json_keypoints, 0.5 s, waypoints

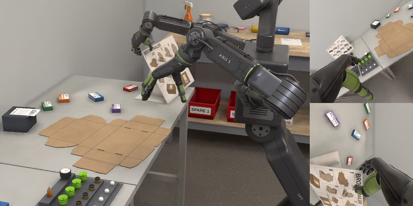R 627 -482 1115, -18 -70 -69, 92 14 -38, 47, tips 16 16 124, 21 78 126, 4 78 125, -12 78 122, -27 80 109. L 295 386 1212, 0 0 -100, -100 0 0, 96, tips 15 12 123, 21 -106 124, 4 -106 125, -13 -107 122, -28 -104 102. Base. Camera -28 1659 1704, 25 -90 -36, -96 -27 1
{"right": {"points": [648.3, -397.4, 1197.9, 596.3, -486.4, 1127.9, 657.6, -477.2, 1102.7], "thumb": [15.6, 15.9, 123.8], "index": [21.0, 77.8, 125.6], "middle": [3.5, 77.9, 125.4], "ring": [-12.4, 77.9, 121.6], "little": [-27.3, 79.8, 109.0]}, "left": {"points": [295.2, 386.2, 1331.6, 237.1, 386.1, 1211.6, 353.1, 386.1, 1211.5], "thumb": [15.0, 12.0, 123.1], "index": [21.1, -105.7, 124.2], "middle": [4.0, -106.2, 125.3], "ring": [-12.6, -106.9, 121.5], "little": [-28.2, -104.4, 102.2]}, "base": [0.0, 0.0, 0.000]}

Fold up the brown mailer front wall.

{"right": {"points": [652.7, -328.3, 1232.8, 600.9, -417.3, 1162.7, 661.9, -408.2, 1137.7], "thumb": [15.6, 16.1, 123.8], "index": [20.8, 77.3, 125.5], "middle": [3.6, 78.0, 125.3], "ring": [-12.8, 78.0, 121.6], "little": [-27.2, 79.9, 109.0]}, "left": {"points": [295.1, 386.5, 1331.5, 237.1, 386.2, 1211.6, 353.1, 386.3, 1211.5]}}
